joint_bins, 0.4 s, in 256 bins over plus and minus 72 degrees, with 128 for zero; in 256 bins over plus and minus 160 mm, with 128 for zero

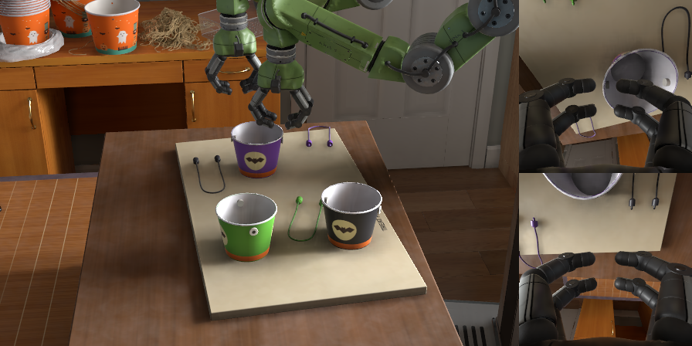R joints -18 35 8 59 137 127 136, 599 -18 145, -1 5 -100, 96 29 0, 22, tips 18 -19 131, 18 19 130, -18 19 130, -18 -19 130. L joints -12 0 29 82 123 144 -49, 485 110 129, 0 0 -100, 100 -6 0, 22, tips 19 19 130, 18 -19 131, -18 -19 131, -18 19 131. Torso joints 816. Base. Camera 326 1742 924, 11 -87 -49, -99 -12 -1

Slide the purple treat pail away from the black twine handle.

128 128 128 128 128 128 128 43 128 128 128 128 128 128 128 128 128 128 128 128 128 129 126 128 130 125 130 45 128 128 128 128 128 128 128 128 128 128 128 128 128 128 128 128
